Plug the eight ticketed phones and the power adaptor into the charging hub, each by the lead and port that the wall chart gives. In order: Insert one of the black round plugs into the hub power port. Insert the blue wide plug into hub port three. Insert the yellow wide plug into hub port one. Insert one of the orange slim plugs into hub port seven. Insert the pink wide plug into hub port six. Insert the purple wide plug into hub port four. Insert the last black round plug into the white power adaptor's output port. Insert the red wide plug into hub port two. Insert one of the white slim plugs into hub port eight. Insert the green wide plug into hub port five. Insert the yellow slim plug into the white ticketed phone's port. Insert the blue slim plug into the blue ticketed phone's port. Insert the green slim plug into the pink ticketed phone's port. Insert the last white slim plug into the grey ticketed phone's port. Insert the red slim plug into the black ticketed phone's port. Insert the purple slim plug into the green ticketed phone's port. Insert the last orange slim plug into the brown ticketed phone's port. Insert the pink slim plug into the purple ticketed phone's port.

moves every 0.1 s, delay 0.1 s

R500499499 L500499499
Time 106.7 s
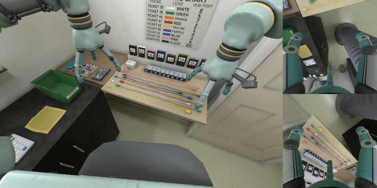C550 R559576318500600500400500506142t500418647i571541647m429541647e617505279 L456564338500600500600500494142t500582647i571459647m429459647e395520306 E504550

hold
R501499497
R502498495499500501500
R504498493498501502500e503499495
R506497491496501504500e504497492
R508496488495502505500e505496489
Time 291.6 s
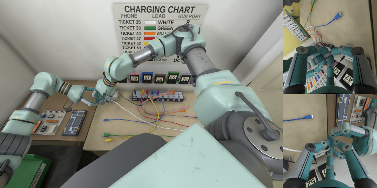C550 R445612336447585503428453551000t500491647i506504647m493504646e542544352 L441620336579562499438579501011t500512632i512494632m487494632e400586266 E467550

Rt500509496i489493493m510494494
Rt500510495i488493492m511493493
Ri488492492m512493493 Li496501498m504500498
Rt500510494i487492491m513492492 Lt500499500i499500500m501500500
Rt500512494i485491490m514491491 Lt500501500i501500500m499500500
Rt500512493i484490489m516491490 Lt500502500i502499500m498499500
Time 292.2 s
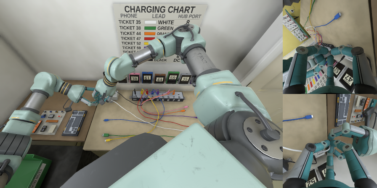C550 R445612336447585503428453551000t500492646i506504647m493504646e542544352 L441620336579562499438579501011t500512632i513494633m487494632e400586266 E467550

Rt500511494i485491490m515491491 Lt500504500i503498500m496498500
Rt500509495i488492492m512493493 Lt500505500i504497500m496497500
Lt500505500i503497499
Li502498499m499498500
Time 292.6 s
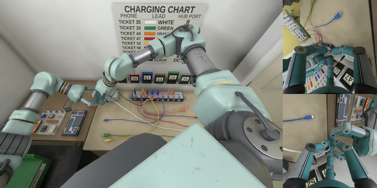C550 R445612336447585503428453551000t500492646i506504647m493504647e542544352 L441620336579562499438579501020t500517632i516492633m483492632e400586266 E467550

Li500499500
Lt500501501
hold
L497496498m500499500
R502498499500501500500 L493494498
R508497500499503499500 L486493498
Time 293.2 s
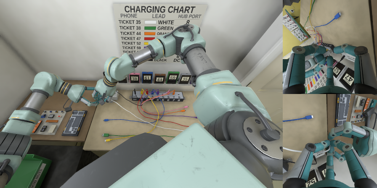C550 R445612336447585503428453551000t500492647i506504647m493504647e542544352 L441619336579562499438579501023t500520633i517491632m483491632e400586266 E467550

R517496502498507498500 L481495498
R533494506496514496500 L478497498
R547492509494521494500 L480497498
R557490512493525492500 L488498496501500502500
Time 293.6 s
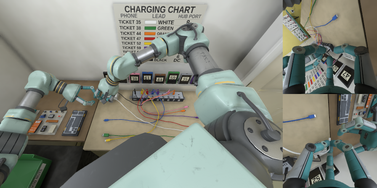C550 R453611337450586506433457560000t500492647i506504647m493504647e550541352 L434618336579562499438579501023t500520633i517491632m483490632e399583266 E467550

R561489512493527491500t500510495i487492491m513492492 L497499493501500504500
R561488513493527491500t500511494i485491490m514491491 L505500487501500508500
R560489512493527491500t500513493i484490488m516491489 L508501482500500512500
R559490513493526492500i483490488m517490489 L510501478500500514500
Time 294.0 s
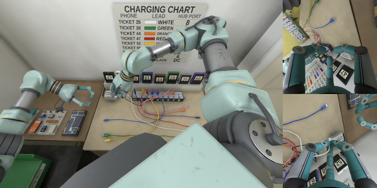C550 R474608343461591513453469582000t500492646i506504647m493504647e565535349 L433619334575566499434575501023t500520633i517491632m483490632e395584263 E467550

R560491513493525492500 L510502476500501515500
R561494513494523492500e542491483 L510502476501501515500
R561496513494522493500 L511502477501501515500
R560499513495521493500 L511502477501500515500e494502492
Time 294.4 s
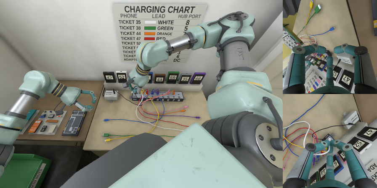C550 R495606348474595515477479595000t500492646i506504647m493504647e581532343 L436620326561579499421561502023t500520633i517491632m483490632e390585257 E467550

R560499514495520493500 L510502477500500514500
R560500514495519493500 L510502476500500514500
R561501513495518494500 L510503477500500515500
R560501513495518494500 L510502477501501515500
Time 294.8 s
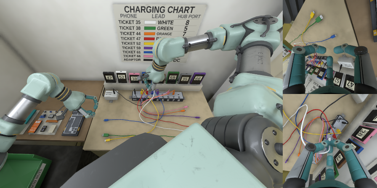C550 R517606353484598513499486599000t500492646i506504647m494504647e596536334 L439622319546589500411546502023t500520633i517491632m483490632e387585254 E467550

R561500514495519494500e532520476 L510502477500501515500
R561500514495519493500 L510502477500501515500
R561501514495519493500 L510503477500500515500
R560502514495519493500 L510503477501500515500
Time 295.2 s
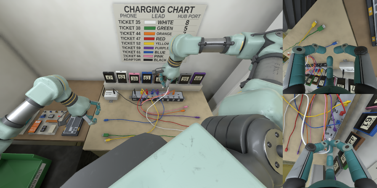C550 R538607359494599509521492597000t500492646i506504647m494504647e608543325 L442623311529596500404529503023t500520633i517491632m483490632e386581255 E467550

R558506513495520494500 L510502477501500515500
R548519510495520494500 L510503477500501515500
R535532507495519494500t500511494i485491490m514491491 L510502478500501514500
R519537503496515494500t500510495i487492491m512492492 L509502481500501512500
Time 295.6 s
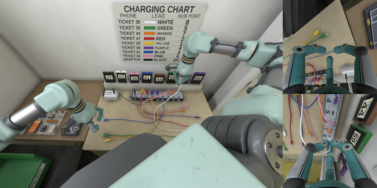C550 R557611363502600503543496590000t500492646i506504647m494504647e613547320 L445624304511599501401511503023t500520633i517491632m483490632e386576259 E467550

R508533501498511495500t500509495i488493492 L507501485500500509500
R501521499t500511494i486492490m513492491 L503501490500500506500
Rt500510495i488493492m512493493
hold
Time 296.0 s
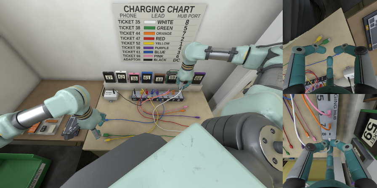C550 R561622364508600499554496584000t500492646i506504647m494504647e611547322 L447625299500600501400500504023t500520633i517491632m483490632e388572262 E467550

hold
hold
hold
hold
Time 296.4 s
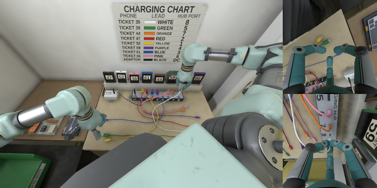C550 R561622364507600500554496584000t500492647i506504647m494505647e611547322 L447625299500600501400500504023t500520633i517491632m483490632e388572262 E467550

R499498499
R499497499
R499497499
hold
hold
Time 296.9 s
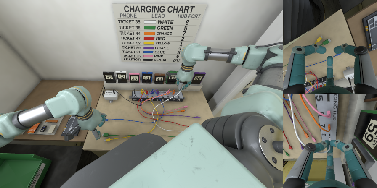C550 R561622364507600500554496584000t500492647i506504647m494505647e611547322 L447625299500600500400500504023t500520633i517491632m483490632e388572262 E467550

R499503498500500499500
R499507498500499498500
R499510498500499497500
R499509499
R499507499500499498500
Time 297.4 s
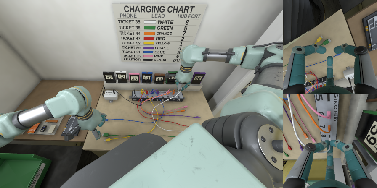C550 R561625364510600500553495585000t500492647i506504647m494505647e609547324 L447625299500600500400500504023t500520633i517491632m483490632e388572262 E467550

R499506498
R500505498e497504503 Le502501501
R500504498
R500504498
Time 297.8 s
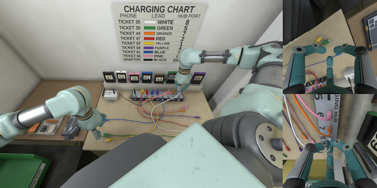C550 R560628364511599500552495585000t500492647i506504647m494505647e608548325 L447625299500600500400500504023t500520633i517491632m483490632e388572262 E467550

R500504498i487492491m512492492
R500505498t500511494i485491490m514491491
R500507499t500512493i484490489m516490489
R500508499t500513493i483490488
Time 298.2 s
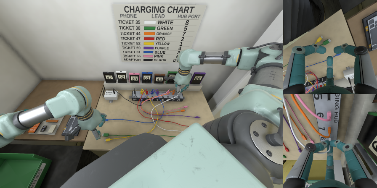C550 R561629365511599500552494585000t500493646i506504647m494505646e608548325 L447625299500600501400500504023t500520633i517491632m483490632e388573263 E467550

R500509498
hold
hold
hold
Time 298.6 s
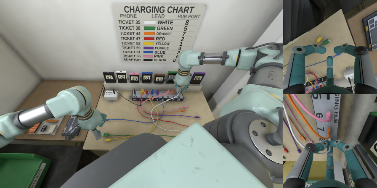C550 R561630365511599500552494585000t500493646i506504647m494505646e608549326 L447625300500600501400500504023t500520633i517491632m483490632e388573263 E467550

R500502498t500510494i486491490m514491491 L500502500t500501499i501499500m499499500
R500499498t500501497i496497495m504497495 L500506500e502510498
R500498498t500490500i508504499m493503499 L499511499500499500500t500501500e502515496
R500497498t500487501i512506500m489506501 L499514499
